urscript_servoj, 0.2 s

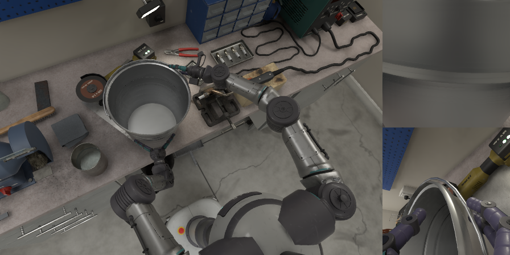R joints 87 18 68 43 0 -14 68, 588 -73 268, 74 57 -34, 9 -60 -80, 36, tips 0 -24 97, 8 23 97, -8 25 97. L joints 78 11 29 83 153 -76 -116, 443 75 118, 96 -28 -9, -28 -96 0, 83, tips 0 69 83, 8 -71 81, -8 -69 84. Torso joints 532. Camera 165 173 947, 28 -26 -92, -47 -88 11
servoj([1.5247, 0.3058, 1.1905, 0.7433, 0.0046, -0.2457, 1.1935]) # right
rq_move(144) # right
set_thumb([0.000, -0.024, 0.097]) # right
set_index([0.008, 0.023, 0.097]) # right
set_middle([-0.008, 0.025, 0.097]) # right
servoj([1.3575, 0.1861, 0.5111, 1.4403, 2.6628, -1.3339, -2.0299]) # left
rq_move(0) # left
set_thumb([0.000, 0.069, 0.083]) # left
set_index([0.008, -0.071, 0.081]) # left
set_middle([-0.008, -0.069, 0.084]) # left
set_torso([0.532])

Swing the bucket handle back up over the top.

servoj([1.5793, 0.3123, 1.1488, 0.7439, -0.0470, -0.3200, 1.1402]) # right
rq_move(147) # right
set_index([0.008, 0.024, 0.097]) # right
set_middle([-0.008, 0.023, 0.097]) # right
servoj([1.3572, 0.1849, 0.5115, 1.4368, 2.6633, -1.3309, -2.0293]) # left
set_thumb([0.000, 0.068, 0.084]) # left
set_index([0.008, -0.070, 0.083]) # left
set_middle([-0.008, -0.068, 0.085]) # left
